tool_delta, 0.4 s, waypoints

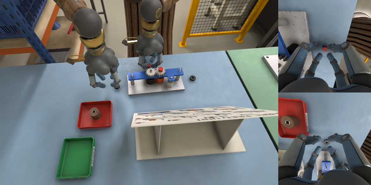R -159 551 406, 0 100 0, 60 0 80, 38, tips 0 -29 179, 29 0 179, 0 29 179, -29 0 179. L 32 595 548, 0 100 1, -78 0 63, 32, tips 0 26 179, 25 0 179, 0 -25 178, -26 0 179. Base. Camera 630, -3 85 52, 100 3 0

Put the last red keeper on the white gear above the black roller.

R500500500500500500499t500500500i500500501m500500500r500500500 L500501515500500500495t500496500i496500500m500503500r504500500 B500500500
